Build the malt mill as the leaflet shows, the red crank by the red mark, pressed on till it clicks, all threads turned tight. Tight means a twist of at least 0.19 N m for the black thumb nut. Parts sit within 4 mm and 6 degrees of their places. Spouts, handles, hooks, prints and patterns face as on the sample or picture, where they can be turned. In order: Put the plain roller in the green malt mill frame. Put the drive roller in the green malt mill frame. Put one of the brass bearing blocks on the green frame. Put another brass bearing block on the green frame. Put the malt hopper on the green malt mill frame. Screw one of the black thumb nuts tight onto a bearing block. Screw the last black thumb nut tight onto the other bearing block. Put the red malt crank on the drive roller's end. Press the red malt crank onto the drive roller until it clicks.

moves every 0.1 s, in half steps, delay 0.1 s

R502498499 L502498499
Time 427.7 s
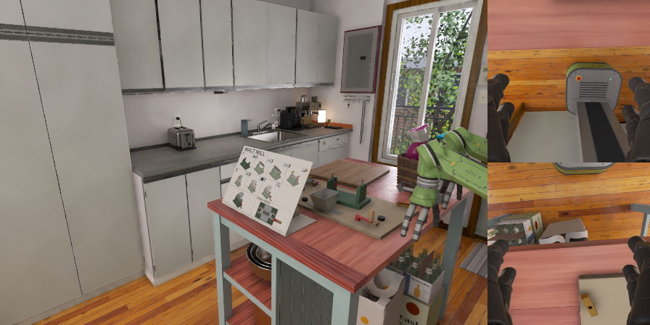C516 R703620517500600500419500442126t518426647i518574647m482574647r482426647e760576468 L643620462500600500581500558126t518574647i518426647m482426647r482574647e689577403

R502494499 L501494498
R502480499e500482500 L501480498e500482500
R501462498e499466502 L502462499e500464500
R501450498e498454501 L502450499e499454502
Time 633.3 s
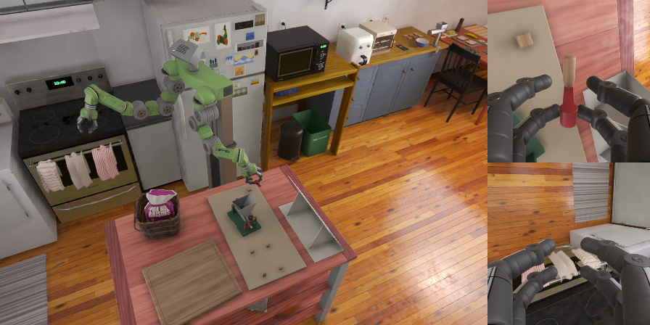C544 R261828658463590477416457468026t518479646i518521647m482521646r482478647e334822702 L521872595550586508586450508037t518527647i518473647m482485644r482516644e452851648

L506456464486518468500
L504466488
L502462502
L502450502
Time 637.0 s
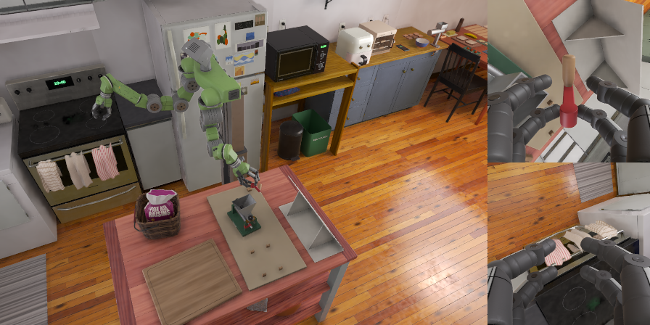C544 R276825688459590485411457486026t518479646i518521647m482521646r482478647e357819716 L516848567560579486578438488037t518527647i518473647m482485644r482516644e461845635

hold
hold
hold
L500498502496492502500e504500492
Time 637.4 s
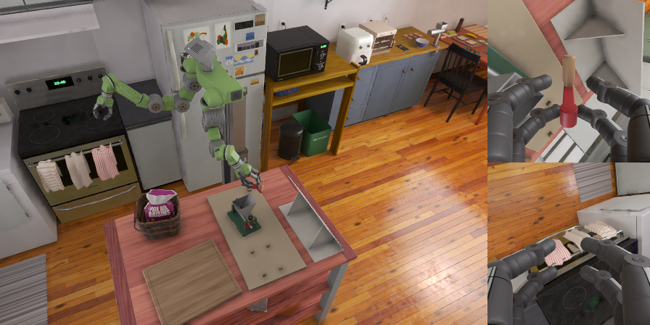C544 R277824687459590486411457486026t518479646i518521647m482521646r482478647e357818715 L517849566560579486578438488037t518527647i518473647m482485644r482516644e462845635

L506500494490482506500e506500482
L508500484482468510500
L508500476474456514500e512484466
L504500472470448516500e514484460
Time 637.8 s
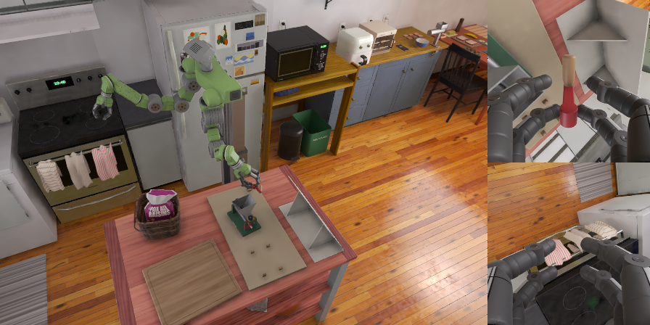C544 R277824688459590486411457486026t518479646i518521647m482521646r482478647e357819715 L517849565559580488581441502037t518527647i518473647m482485644r482516644e463844631

L502500470470444516500e514484456
Re500500500 L502500472468442518500e514478462
L504500474468442518500
L506500474468442518500e514480468
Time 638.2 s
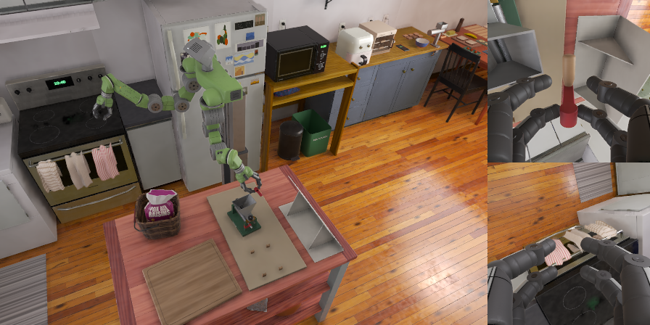C544 R277824687459590486411457486026t518479646i518521647m482521646r482478647e357818715 L517849558553585493577456545037t518527647i518473647m482485644r482516644e466840623

L504500474468442516500
L504498472468442516500e512484472
L504498472470442516500
L504500472474440514500
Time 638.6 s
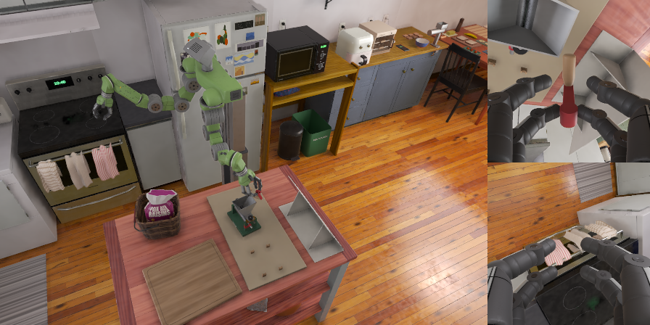C544 R277824687459590486411457486026t518479646i518521647m482521646r482478647e357819715 L518850551544590494550482585037t518527647i518473647m482485644r482516644e469834616

L504498474476438514500e512474472
L502498474478438512500
L504500472480438512500
L504500472480436512500
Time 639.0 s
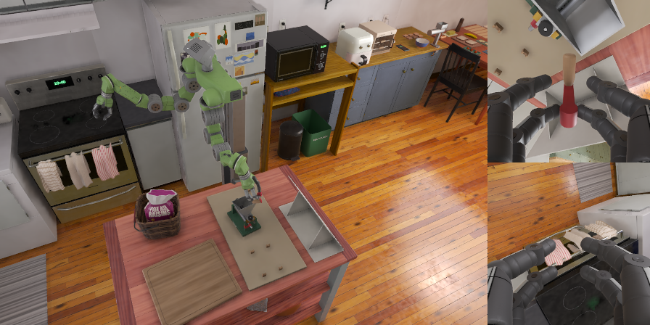C544 R277824687459590486411457486026t518479646i518521647m482521646r482478647e357819715 L518850546538593497514498599037t518527647i518473647m482485644r482516644e471830611

L504498474480436512500
R502498504 L504498474480438512500
L504500474480438514500
L504500474480436514500
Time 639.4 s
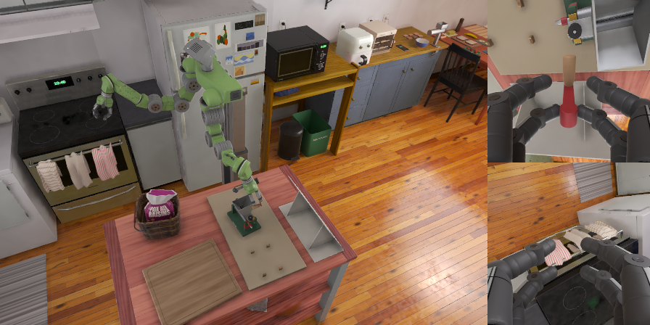C544 R277824687459590486411457486026t518479646i518521647m482521646r482478647e357819715 L518850539529596500462511592037t518527647i518473647m482485644r482516644e475819604

L504498474482436512500e516476474
L504498474486436510500e516484468
L504500474488436510500
L504500472490434508500e516478464
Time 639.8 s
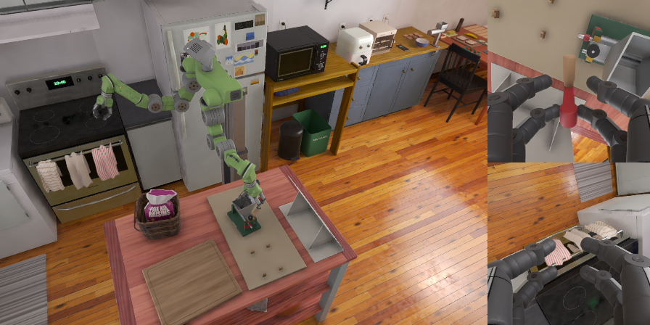C544 R277824687459590486411457486026t518479646i518521647m482521646r482478647e357818715 L519851533520598501424515563037t518527647i518473647m482485644r482516644e478814598

L504500472492434508500e516480462
L502498474494432508500e518482460
L504498474494432508500e520486462
L504500474494434508500e520488464
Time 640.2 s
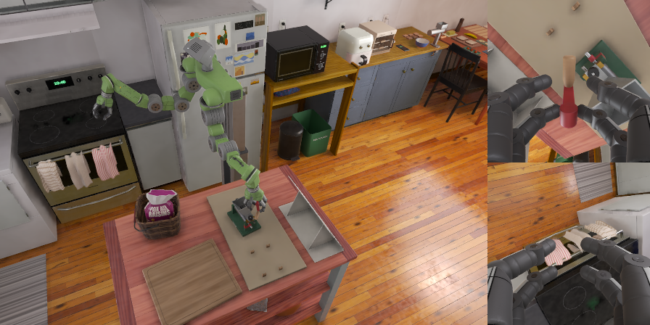C544 R277824687459590486411457486026t518479646i518521647m482521646r482478647e357819715 L519851526513599505402512519037t518527647i518473647m482485644r482516644e482810590

L504502474494436508500e520488468
L504510478496440508500e518490476
L502522480496446508500e514496482
L502536484496454506500e510510488
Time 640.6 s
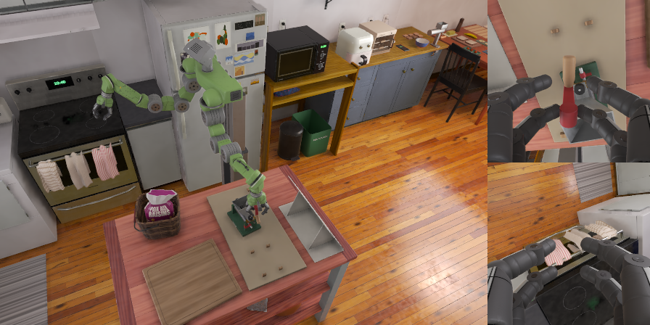C544 R277824687459590486411457486026t518479646i518521647m482521646r482478647e357819715 L519853521505600506403506478037t518527647i518473647m482485644r482516644e486808586

L502552488496462504500
L502572492496474502500
L502586496498482502500
L502602500
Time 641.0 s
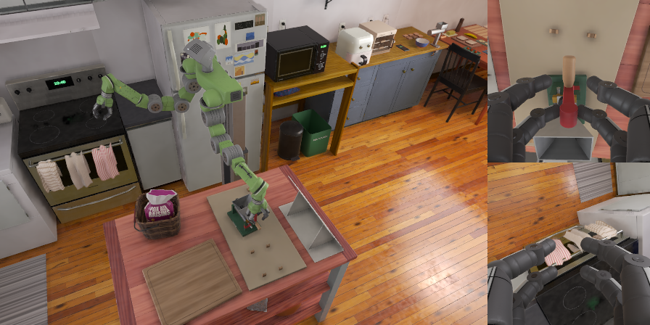C544 R277824687459590486411457486026t518479646i518521647m482521646r482478647e357819715 L519866517500600505413502451037t518527647i518473647m482485644r482516644e487814584

L502610500498496500500
L502606502
L502590504
L500564504
